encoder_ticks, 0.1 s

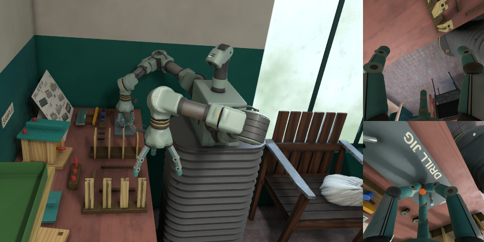R joints 110 66 -124 118 114 -86 -34, 405 -357 38, 1 0 -100, -32 95 0, 8, tips 0 -14 146, 10 4 143, -10 4 143. L joints -5 118 22 112 -96 114 -98, 338 421 288, 0 0 -100, 0 -100 0, 142, tips 0 82 147, 71 -41 147, -71 -41 147. Torso joints 311. Base. Camera 502 1395 946, -21 -87 -44, -98 18 10
3299,2797,635,3387,3349,1075,1656,8,0,-14,146,10,4,143,-10,4,143,1986,3390,2303,3320,957,3347,933,142,0,82,147,71,-41,147,-71,-41,147,311,0,0,2048

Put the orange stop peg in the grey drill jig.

3292,2793,632,3385,3347,1080,1656,11,0,8,133,-14,-9,126,14,-8,126,1984,3392,2304,3318,958,3346,932,142,0,82,147,71,-41,147,-71,-41,147,311,0,0,2048
